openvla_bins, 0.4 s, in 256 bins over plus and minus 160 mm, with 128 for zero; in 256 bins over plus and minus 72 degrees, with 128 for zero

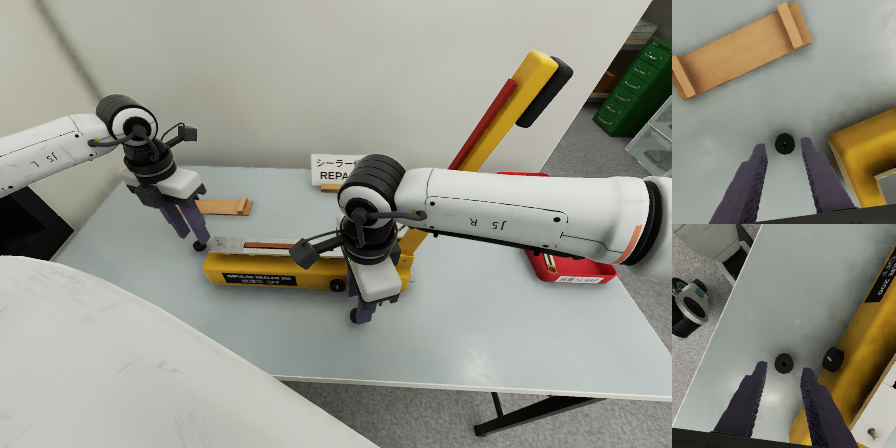R 39 137 497, 0 66 75, -27 -72 64, 40. L -304 21 615, 0 66 75, 95 23 -21, 40. Base. Head 29 48. Camera 522, 0 -66 -75

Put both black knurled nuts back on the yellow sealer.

127 132 133 128 128 128 79 128 128 128 128 128 128 80 128 128 128 128 128
